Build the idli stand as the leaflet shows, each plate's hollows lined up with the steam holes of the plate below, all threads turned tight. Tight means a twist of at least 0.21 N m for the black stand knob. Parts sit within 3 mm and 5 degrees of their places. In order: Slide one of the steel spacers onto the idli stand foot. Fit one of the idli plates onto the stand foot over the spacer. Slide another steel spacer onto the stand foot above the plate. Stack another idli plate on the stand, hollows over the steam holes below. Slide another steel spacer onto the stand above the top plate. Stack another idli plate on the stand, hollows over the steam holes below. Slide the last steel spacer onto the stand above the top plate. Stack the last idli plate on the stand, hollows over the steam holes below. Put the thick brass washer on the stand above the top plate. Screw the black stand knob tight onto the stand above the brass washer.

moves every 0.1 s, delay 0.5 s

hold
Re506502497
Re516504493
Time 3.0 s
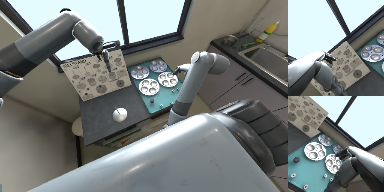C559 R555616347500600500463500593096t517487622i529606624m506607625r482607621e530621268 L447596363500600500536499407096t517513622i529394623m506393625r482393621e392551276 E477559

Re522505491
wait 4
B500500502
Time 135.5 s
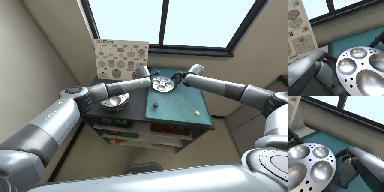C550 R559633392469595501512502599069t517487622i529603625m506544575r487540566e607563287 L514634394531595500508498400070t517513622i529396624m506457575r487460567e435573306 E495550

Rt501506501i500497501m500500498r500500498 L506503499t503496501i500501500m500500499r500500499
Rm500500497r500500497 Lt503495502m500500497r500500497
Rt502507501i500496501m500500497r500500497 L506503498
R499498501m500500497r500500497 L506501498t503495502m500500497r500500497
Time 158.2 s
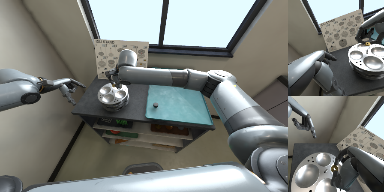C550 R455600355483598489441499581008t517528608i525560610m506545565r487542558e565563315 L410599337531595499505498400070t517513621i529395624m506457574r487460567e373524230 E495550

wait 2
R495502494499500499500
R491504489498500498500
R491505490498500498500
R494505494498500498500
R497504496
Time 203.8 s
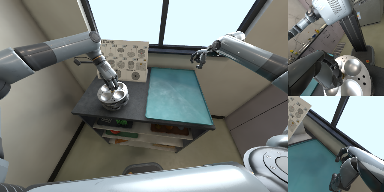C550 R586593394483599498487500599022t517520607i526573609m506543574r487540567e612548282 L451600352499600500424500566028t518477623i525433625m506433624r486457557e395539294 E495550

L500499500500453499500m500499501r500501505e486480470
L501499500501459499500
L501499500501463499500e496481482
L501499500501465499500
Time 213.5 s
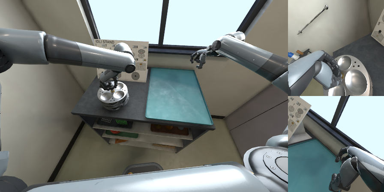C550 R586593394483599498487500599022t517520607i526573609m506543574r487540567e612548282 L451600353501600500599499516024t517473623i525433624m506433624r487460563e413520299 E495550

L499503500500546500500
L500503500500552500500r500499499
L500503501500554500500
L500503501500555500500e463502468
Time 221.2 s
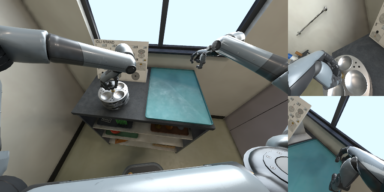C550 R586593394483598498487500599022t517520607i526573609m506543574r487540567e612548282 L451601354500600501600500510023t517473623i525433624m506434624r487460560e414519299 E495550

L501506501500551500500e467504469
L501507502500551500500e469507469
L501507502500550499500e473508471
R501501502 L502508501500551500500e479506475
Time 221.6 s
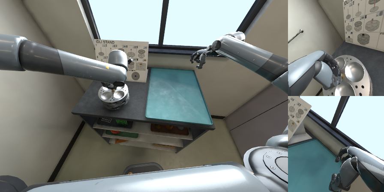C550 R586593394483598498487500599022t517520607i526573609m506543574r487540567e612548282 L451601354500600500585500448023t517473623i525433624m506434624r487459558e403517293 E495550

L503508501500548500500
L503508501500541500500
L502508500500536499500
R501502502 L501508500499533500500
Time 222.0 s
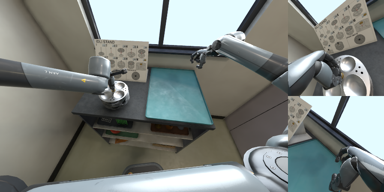C550 R586593394483598498487500599022t517520607i526573609m506543574r487540567e612548283 L451601355500600500528500404022t517473623i525433624m506434624r487458557e390518281 E495550

L501508500500531500500
R500501502 L500508500500529500500e497513506
L500508500500528500500e491528507
R499501502 L499509499499533501500e492535511
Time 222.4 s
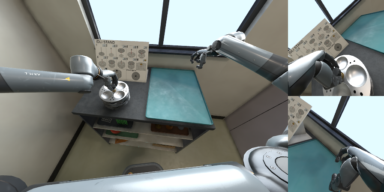C550 R586593394483599498487500599022t517520607i526573609m506543574r487540567e612548282 L452601355499600500462500407022t518473623i525433624m506435624r487458557e384519273 E495550

L499509499499540501500e499532518
L499508498499542500500t498470488r500499499
L500508498499538500500
R499501501 L499508497499528500500
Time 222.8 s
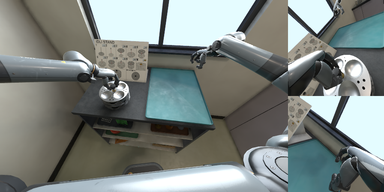C550 R586593394483599498487500599022t517520607i526573609m506543574r487540567e612548282 L452601355499600500429500429022t519473623i525433624m506435624r487458557e384518273 E495550

L499508497499515500500t496471489
hold
R500499500 L499508499
hold
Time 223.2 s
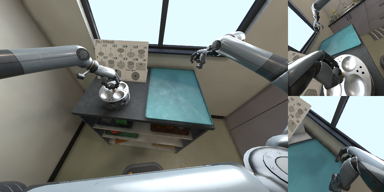C550 R586593394483599498487500599022t517520607i526573609m506543574r487540567e612548282 L452601355499600500404499472022t522472623i525433624m506435624r487458557e384530279 E495550

Lt495471489
hold
hold
L499508499500508500500
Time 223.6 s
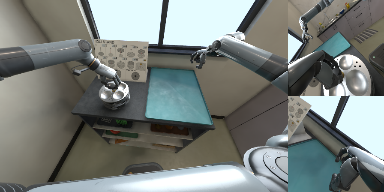C550 R586593394483599498487500599022t517520607i526573609m506543574r487540567e612548282 L452601354500600500400500504022t522472623i525433624m506435624r486457556e386533283 E495550

L499509499500515500500t494471489
R499501501 L500509500499518500500
L500509500499517501500
L500509500499512501500
Lt493471489
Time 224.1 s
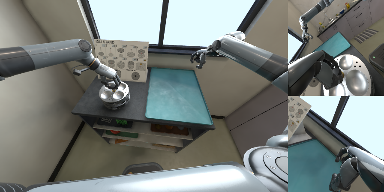C550 R586593394483598498487500599022t517520607i526573609m506543574r487540567e612548282 L452601354500600500400500503022t522472623i525433624m506435624r486457556e386533283 E495550

hold
hold
L499509500500502500500
hold
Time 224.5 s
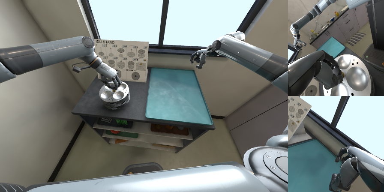C550 R586593394483599498487500599022t517520607i526573609m506543574r487540567e612548282 L453601354500600500403500524022t521472623i525433624m506435624r486457556e389536288 E495550

Lt492471488
hold
L500509500499504500500
L500509500499515500500e510504511
L500509500499525500500t492471489e517506518
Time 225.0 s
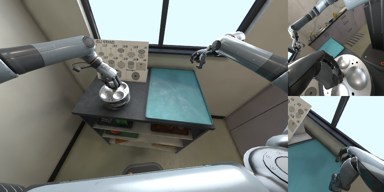C550 R586593394483599498487500599022t517520607i526573609m506543574r487540567e612548282 L453601354500600501404499527022t521472623i525433624m506435624r486457556e389536288 E495550

L500509501499521501500
Lt501470489
L500509500500503500500
hold
hold
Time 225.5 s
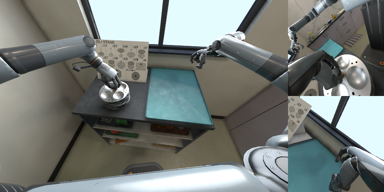C550 R586593394483599498487500599022t517520607i526573609m506543574r487540567e612548283 L453601354500600501406500535022t520472623i525433624m506435624r486457556e391536290 E495550

hold
L499509500499515501500
L500509500499526501500
L500509500499520500500
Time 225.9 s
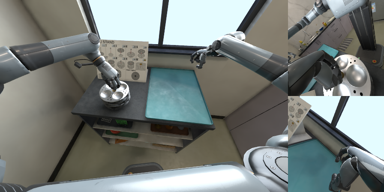C550 R586593394483598498487500599022t517520607i526573609m506543574r487540567e612548282 L453601354500600501413500550022t520473623i525433624m506435624r486457556e394537293 E495550

hold
Lt494470488m500510495
hold
hold
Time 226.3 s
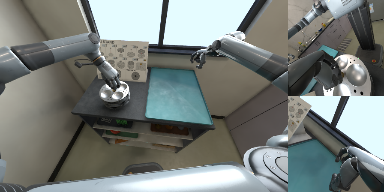C550 R586593394483599498487500599022t517520607i526573609m506543574r487540567e612548282 L453601354500600501418499557022t521472623i525433624m506435624r486457556e396538295 E495550

hold
L499504499t497485496i499509498m500506498
L500500500500502500500t500501500i500501500m500501500
L500499500i500499500m500499500
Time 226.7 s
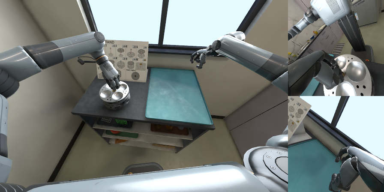C550 R586593394483598498487500599022t517520607i526573609m506543574r487540567e612548282 L453601354500600500428500569021t525472623i525433624m506437623r486457556e399539297 E495550

L500499500t500501500i500499500
Lt499501500i500498500m500498500
L500500500500498500500t499502500i500498500m500498500
L500500500500487500500t496505500i500496500m500493500r500502504e492495493
L500499499500475500500t494505500r500503506
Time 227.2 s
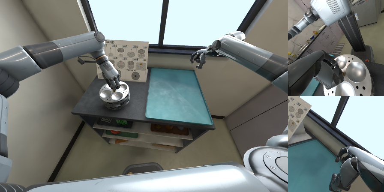C550 R586593394483598498487500599022t517520607i526573609m506543574r487540567e612548282 L453601354500600500428500570023t525473623i525432625m506436624r486457556e399539297 E495550

L500499499500462500500t494504501i500499500m500495501r500502508
L500499499500453499500t496502501e472485469
L500500500501449499500t497500500r500500504
L500499500501449499500
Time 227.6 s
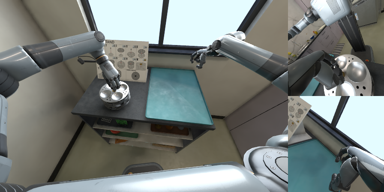C550 R586593394483598498487500599022t517520607i526573609m506543574r487540567e612548282 L454601354500600500426500568028t525476623i526429625m506433624r486457556e399539297 E495550

L501499500500453499500r500500502e485480471
L501499501500457499500
L501500501501461499500e498476482
L501500499501465499500
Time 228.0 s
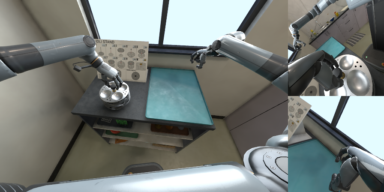C550 R586593394483598498487500599022t517520607i526573609m506543574r487540567e612548282 L454601354499600500401499515037t518480624i526427625m506427625r487460564e390535288 E495550

L501499499501467499500
L502499499500467500500e493508494
L501499500500464500500e491521499
L499500501501459500500
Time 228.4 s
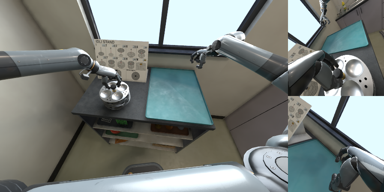C550 R586593394483598498487500599022t517520607i526573609m506543574r487540567e612548282 L453601355499600499410498455036t517480623i526427625m506426625r487460567e383526276 E495550

L499500501501455500500
L500500500500452500500t500499500i500502500m500502500
L500500500500456500500t500493500i499507500m500508500
L500500501500464500500t500489500i499512500m500512500e518498524
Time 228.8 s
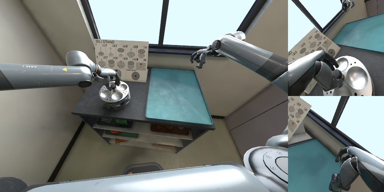C550 R586593394483598498487500599022t517520607i526573609m506543574r487540567e612548282 L453600354499600498449498414037t517480623i526427625m506426625r487460567e382522272 E495550

L500501500500478500500t500495500i499508500m500508500
L499501500500491501500t501494499i500500499m500500499r500500499
Lt503482495i500503498m500504496r500500497
Lt505471490i499509496m500510494
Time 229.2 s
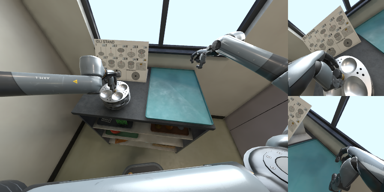C550 R586593394483599498487500599022t517520607i526573609m506543574r487540567e612548282 L453600354501600499514499401035t517479623i526428625m506428625r487460567e383528277 E495550

Lt504471490i499511496m500512495r500500497
Lt504470489i499516495m500515494r500500497
L500504501r500500497
L500509501500501500500r500500497
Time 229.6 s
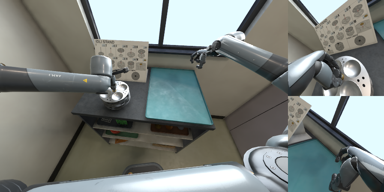C550 R586593394483599498487500599022t517520607i526573609m506543574r487540567e612548282 L453601354501600500540500408025t515477624i525435625m506434625r487460567e387527283 E495550

L499510501500511500500i499514495r500500497
L499510501499523500500
L500510501499520500500m500514495r500499498
L500509500499510500500
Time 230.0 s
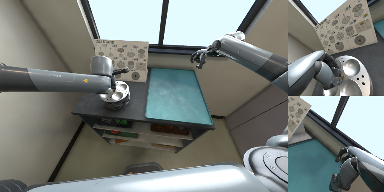C550 R586593394483598498487500599022t517520607i526573609m506543574r487540567e612548282 L453601354500600500540500408022t516474623i525435624m506434624r487460562e388527283 E495550

hold
R501501502 L501509501t500470489r500499499
R501501501
hold
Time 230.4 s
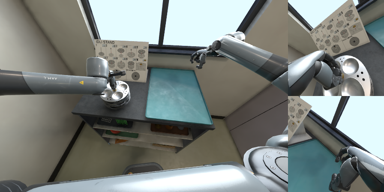C550 R586593394483598498487499599022t517520607i526573609m506543574r487540567e612548283 L453601355500600501525501403022t518473623i525434624m506435623r487460559e385529281 E495550

R499501502
hold
L501509500499502500500
L500510500499512500500
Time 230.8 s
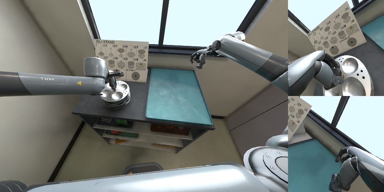C550 R586593394483599498487500599022t517520607i526573609m506543574r487540567e612548283 L453601355500600501517501402022t520473623i525434624m506435624r487458557e384529280 E495550

L500510500499524500500
R500501502 L500510499499521500500e494499490
L499510499499510500500e498499496
hold
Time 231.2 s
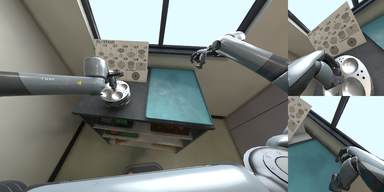C550 R586593394483599498487500599022t517520607i526573609m506543574r487540567e612548282 L453601355500600501517501401022t520473623i525434624m506435624r487458557e384529280 E495550

hold
Lt496471489i499517495m500512495r500499499
hold
hold
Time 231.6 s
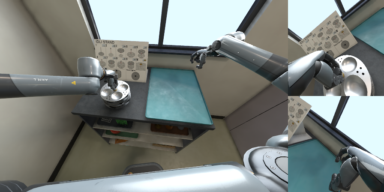C550 R586593394483599498487500599022t517520607i526573609m506543574r487540567e612548282 L453601356500600501494501400021t523473623i525433624m506436623r487458557e382528276 E495550

L500510500498515501500
L500510501498527501500
L500509500499521500500t494471489
hold
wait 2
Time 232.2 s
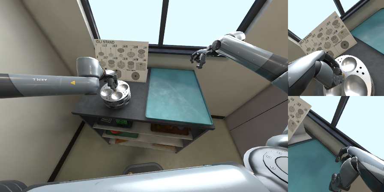C550 R586593394483598498487500599022t517520607i526573609m506543574r487540567e612548282 L453601355501600501494501400021t523473623i525433624m506436623r486457556e381528275 E495550

Lt492472489
hold
hold
L499506499t496486496i499509498m500506498
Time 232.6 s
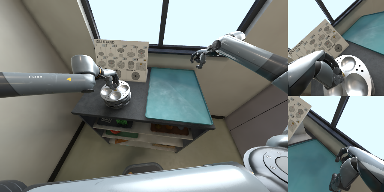C550 R586593394483599498487500599022t517520607i526573609m506543574r487540567e612548282 L453601356500600501469501405021t524472623i525433624m506436623r486457556e380528273 E495550

L499502499t501500500i500501500m500501500
Lt500501500i500499500m500499500
L500502500t500501500i500499500m500499500
L500501499t499501500i500498500m500498500
Lt499500500i500500499m500499500
Lt498506500i501494500m500492500r500501502
Lt496511500i501487500m500484500r500502506
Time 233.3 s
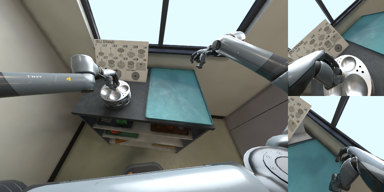C550 R586593394483598498487500599022t517520607i526573609m506543574r487540567e612548282 L453601355500600500470500405022t524473623i525432624m506436624r486457556e380527273 E495550

Lt495510500i501489500m500485500r500503506
Lt495506501i500496500m500493501r500502506
L500499500r500500505
L500498500t498503500i500499500m500499500
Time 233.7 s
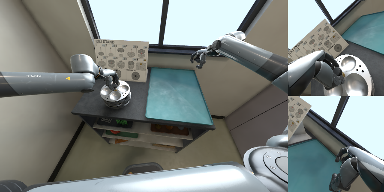C550 R586593394483599498487500599022t517520607i526573609m506543574r487540567e612548282 L453601355500600500469500405027t524475623i526430624m506434624r486457556e380527272 E495550

L500490500t499508500i501493500m500493500r500500502
L500484500t499510500i501491500m500491500
L500487500e498502497
Le495514499
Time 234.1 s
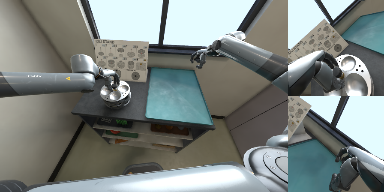C550 R586593394483599498487500599022t517520607i526573609m506543574r487540567e612548282 L453601355500600499468500405050t519485623i527418624m506419624r487460563e380527272 E495550

L499500500500499501500e493521500
Le494523501
L499501500e495522500
Le495525500
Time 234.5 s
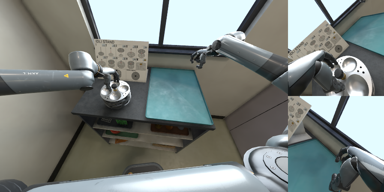C550 R586593394483599498487500599022t517520607i526573609m506543574r487540567e612548282 L453597355500600500468500405063t517493624i527413625m506413624r487460566e380526271 E495550

Le496525500
Le497525500
L499500500e497529500
Re500497501 Le499530501
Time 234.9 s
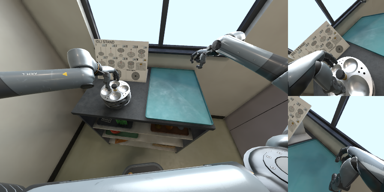C550 R586593394483599498487500599022t517520607i526573609m506543574r487540567e612548282 L453596355500600500469499405070t517496624i527410625m506410624r487460566e378534271 E495550

Le501531501
Le503533502
Le505535502
Le508538502
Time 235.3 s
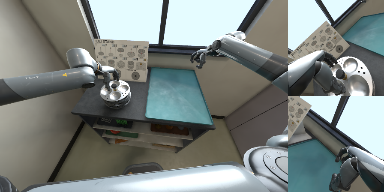C550 R586593394483598498487500599022t517520607i526573609m506543574r487540567e612548282 L453596355500600500469499405070t517496624i527410625m506410624r487460566e376544271 E495550

L499500500e511540502
L497494498t500504500i500496500m500495500e510531501
L494479492500499501500t500510500i501490500m500490500e502509499
L489469483500498501500t500514498i501486499m500486500
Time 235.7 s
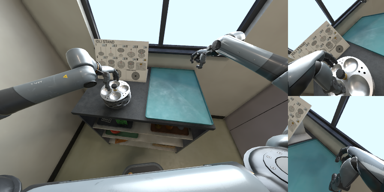C550 R586593394483599498487500599022t517520607i526573609m506543574r487540567e612548282 L453596355500600499469499405070t517496624i527410625m506410624r487460566e377557272 E495550

L480472470500497501500t500512498i501489499m500488500
L473481460
L471488457500498500500i500498500
L475491462
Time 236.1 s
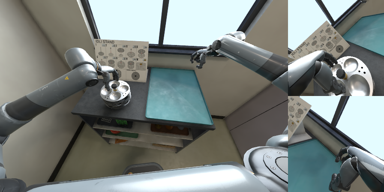C550 R586593394483599498487500599022t517520607i526573609m506543574r487540567e612548282 L453595355501600499469499405072t517497624i528409625m506409625r487460566e380573272 E495550

L484494472e495505471
L490496483499499500500e506531492
L494499493e508528501
Le504510503
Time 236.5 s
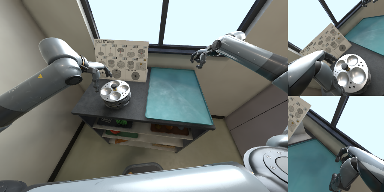C550 R586593394483598498487500599022t517520607i526573609m506543574r487540567e612548282 L444584343500600500472500404096t516512622i529394624m506394625r487460566e374567262 E495550

L500501500499500501500
hold
hold
hold
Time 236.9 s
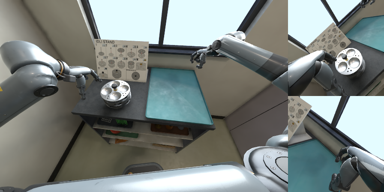C550 R586593394483598498487500599022t517520607i526573609m506543574r487540567e612548282 L436581332500600501474501403096t516513622i529396624m506393625r487460566e371570249 E495550

hold
hold
hold
hold
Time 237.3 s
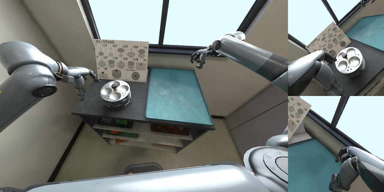C550 R586593394483599498487500599022t517520607i526573609m506543574r487540567e612548282 L435581331500600500474500403096t516513622i529396624m506393625r487460566e371573249 E495550

hold
hold
hold
hold
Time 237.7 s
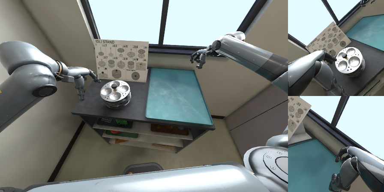C550 R586593394483599498487500599022t517520607i526573609m506543574r487540567e612548282 L435581331500600500474499403096t516513622i529396624m506393625r487460566e371573249 E495550

hold
hold
hold
hold
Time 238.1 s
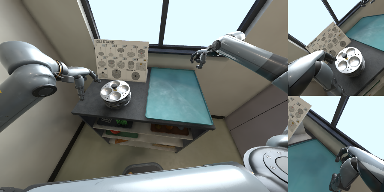C550 R586593394483599498487500599022t517520607i526573609m506543574r487540567e612548282 L435581331500600500474499403096t516513622i529396624m506393625r487460566e371573249 E495550

done
